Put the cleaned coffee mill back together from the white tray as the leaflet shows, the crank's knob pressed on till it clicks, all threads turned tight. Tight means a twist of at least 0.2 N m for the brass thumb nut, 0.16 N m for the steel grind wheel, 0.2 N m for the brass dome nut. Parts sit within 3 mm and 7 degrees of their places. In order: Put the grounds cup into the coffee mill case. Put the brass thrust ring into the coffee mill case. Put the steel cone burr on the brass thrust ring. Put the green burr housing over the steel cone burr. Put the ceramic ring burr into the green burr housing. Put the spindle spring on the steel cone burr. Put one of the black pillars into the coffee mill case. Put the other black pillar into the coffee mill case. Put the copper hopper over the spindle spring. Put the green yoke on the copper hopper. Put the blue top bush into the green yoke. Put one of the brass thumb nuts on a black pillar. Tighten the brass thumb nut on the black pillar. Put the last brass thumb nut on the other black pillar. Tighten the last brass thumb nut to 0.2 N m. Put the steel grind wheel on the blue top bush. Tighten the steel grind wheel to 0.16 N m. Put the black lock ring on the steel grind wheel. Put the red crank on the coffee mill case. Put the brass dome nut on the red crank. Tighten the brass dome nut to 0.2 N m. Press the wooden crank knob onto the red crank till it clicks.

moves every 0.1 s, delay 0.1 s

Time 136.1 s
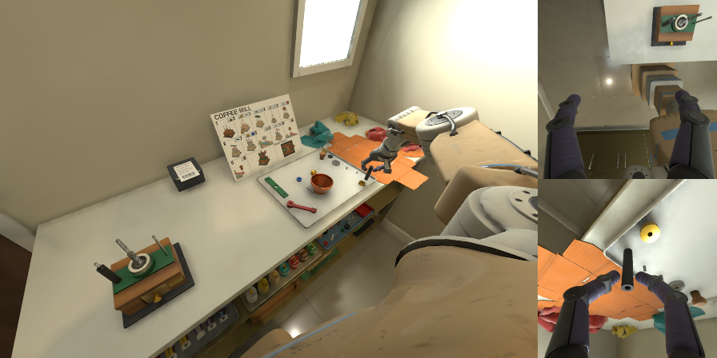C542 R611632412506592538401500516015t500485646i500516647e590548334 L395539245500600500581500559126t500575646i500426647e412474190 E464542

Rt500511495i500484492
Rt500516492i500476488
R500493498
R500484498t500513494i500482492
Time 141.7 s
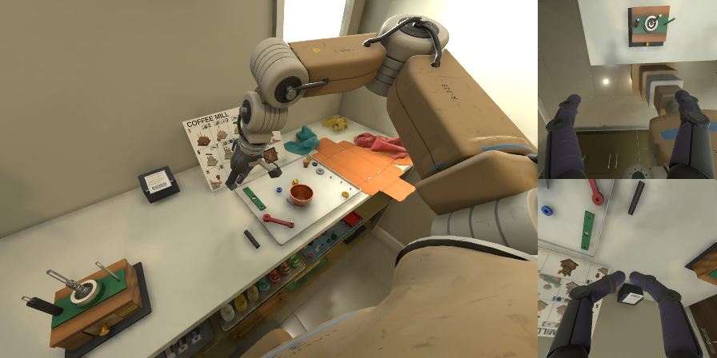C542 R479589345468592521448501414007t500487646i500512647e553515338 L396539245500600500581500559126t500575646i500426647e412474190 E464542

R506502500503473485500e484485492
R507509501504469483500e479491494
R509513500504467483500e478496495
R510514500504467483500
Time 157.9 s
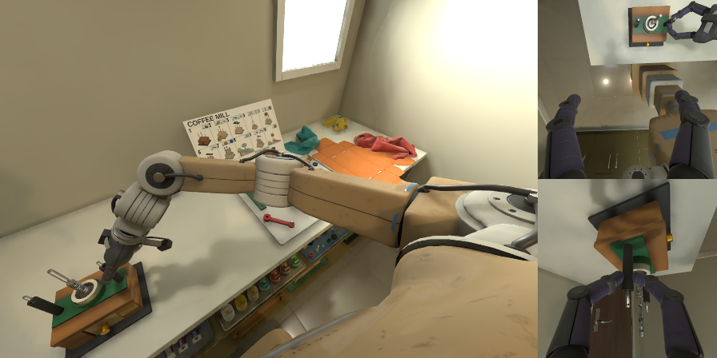C542 R409612297439578487519498402008t500488645i500513646e505562317 L396539245500600500581500559126t500575646i500426647e413474190 E464542

R503498500t500499500i500501500
Rt500497500i500503500
Rt500495499i500505499
Rt500482500i500517499
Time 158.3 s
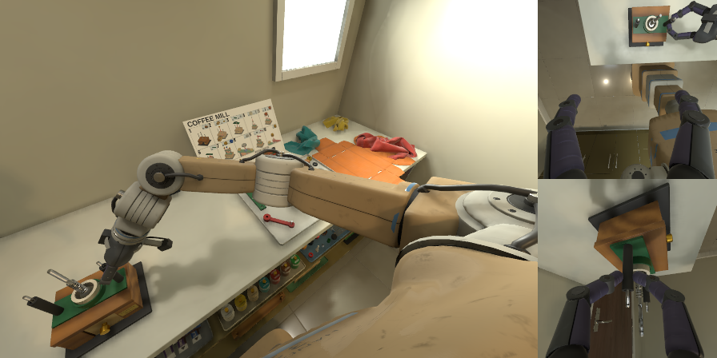C542 R409612297439578487519498402013t500486646i500515647e505562317 L396539245500600500581500559126t500575646i500426647e413474190 E464542

Rt500472501i500528500
Rt500465501i500535501
Rt500470500i500532500
Rt500480499
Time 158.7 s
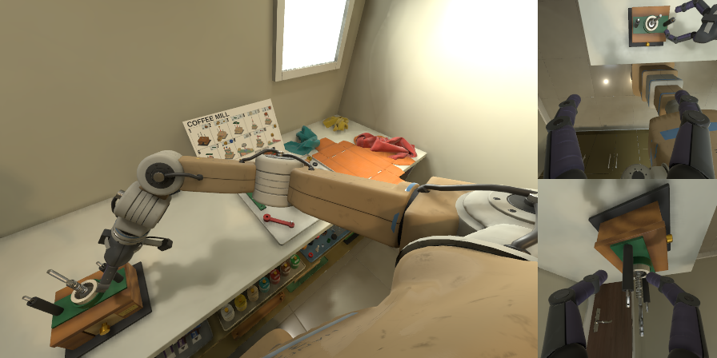C542 R409612297439578487519498402064t500459647i500540647e505562317 L396539245500600500581500559126t500575646i500426647e413474190 E464542

Ri500511499
hold
Rt500499500
hold
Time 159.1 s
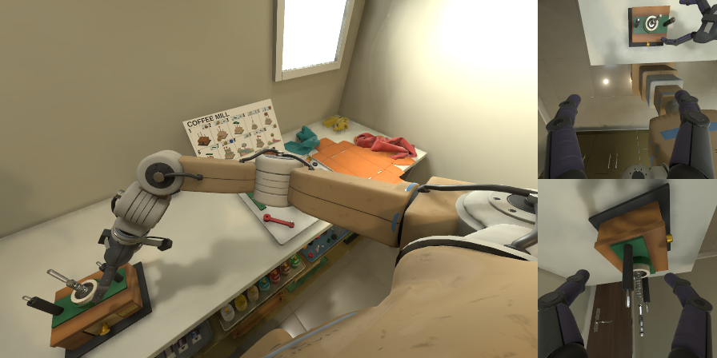C542 R409612297439578487519498402105t500439646i500560647e505562317 L396539245500600500581500559126t500575646i500426647e413474190 E464542

hold
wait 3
R503497500
R511493502
R521490504
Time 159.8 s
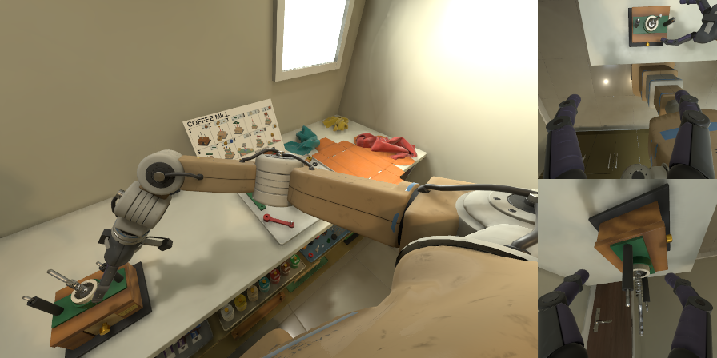C542 R410611297439578487519498402105t500439646i500561647e505562318 L396539245500600500581500559126t500575646i500426647e413474190 E464542

R533492509499502500500
R543496515499505498500
R549499524499512496500e532499524
R551502530499517494500e533485527
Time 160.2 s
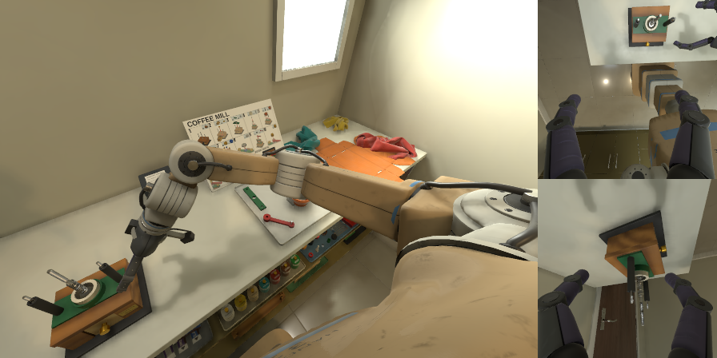C542 R426609304440580491510497401105t500439646i500561646e517564327 L396539245500600500581500559126t500575646i500426647e413474190 E464542

R551503534499519493500e533471528
R551504535499520492500e532464526
R551503535498520492500e531462521
R552504535498520492500e532469517
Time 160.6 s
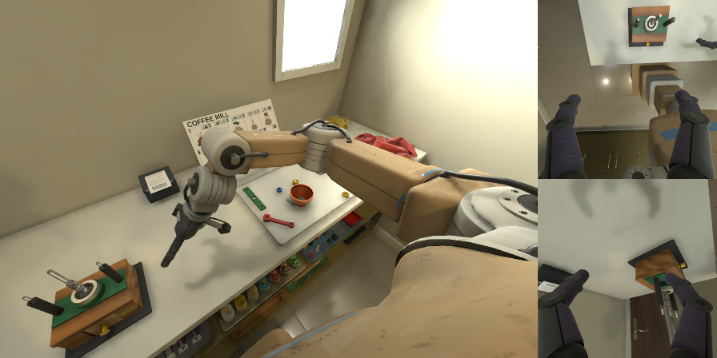C542 R445611316446584505485496401105t500439646i500561646e528555336 L396539245500600500581500559126t500575646i500426647e412474190 E464542

R552503535499520492500e529472512
R551504535499520492500e529474510
R550503535499520492500e527476507
R550503535498519493500e529480506
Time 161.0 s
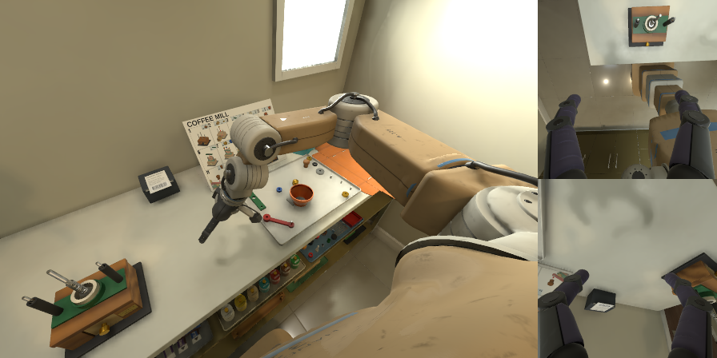C542 R466613332458589517458497409105t500439646i500561646e541543341 L396539245500600500581500559126t500575646i500426647e412474190 E464542

R550503535498518494500e533488504
R550504535497517495500e536496503
R550503536496517495500
R549504535496516496500
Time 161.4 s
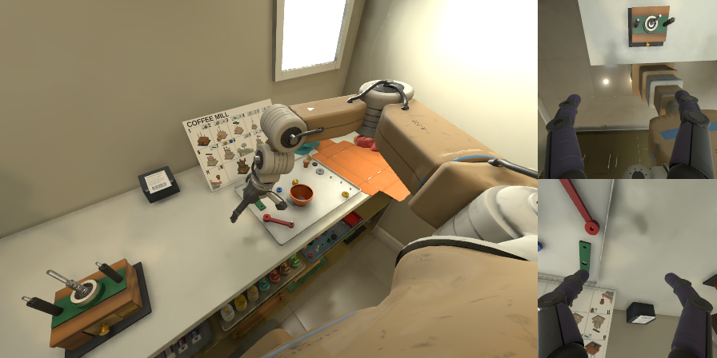C542 R487615347470593522436498423105t500439646i500561646e555538343 L396539245500600500581500559126t500575646i500426647e412474190 E464542

R549503535496516496500
R550503535496516496500
R550503535496516496500
R550504535496516496500
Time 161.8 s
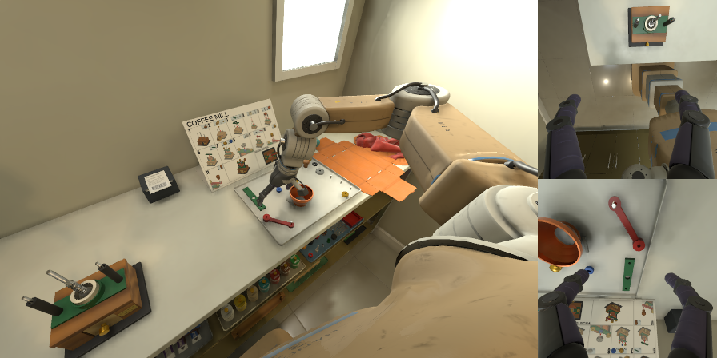C542 R508617362481596522420497441106t500439646i500561646e571539341 L395539245500600500581500559126t500575646i500426647e412474190 E464542

R547503534496515496500e517497495
R545503532497515496500
R536501526498512497500
R527501518499509497500
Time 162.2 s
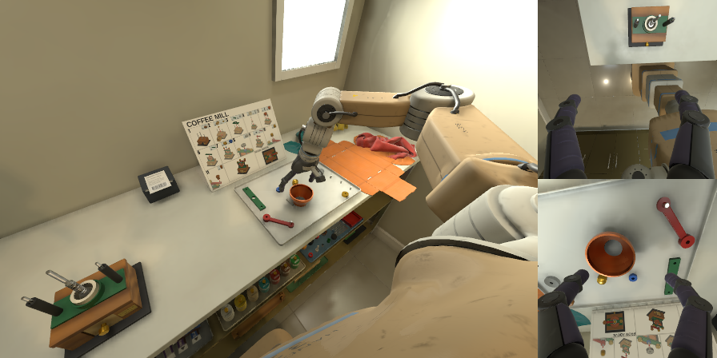C542 R527619376490598519409498459106t500439646i500561646e579538339 L395539245500600500581500559126t500575646i500426647e412474190 E464542

R514500509500505498500
hold
hold
hold
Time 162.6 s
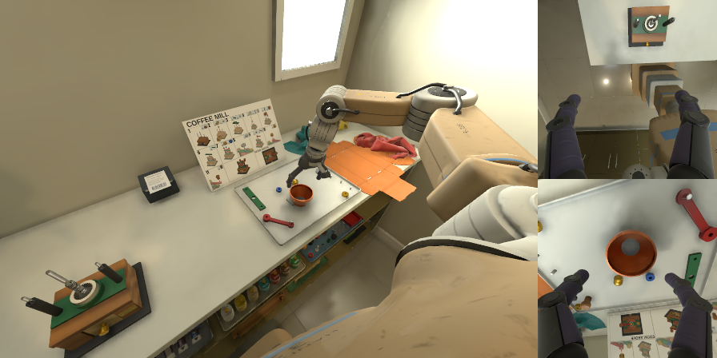C542 R532620380493598519406500465106t500439646i500561646e581539338 L395539245500600500581500559126t500575646i500426647e412474190 E464542

R500498498500500500500
hold
R498503498
R496514496
R495522495
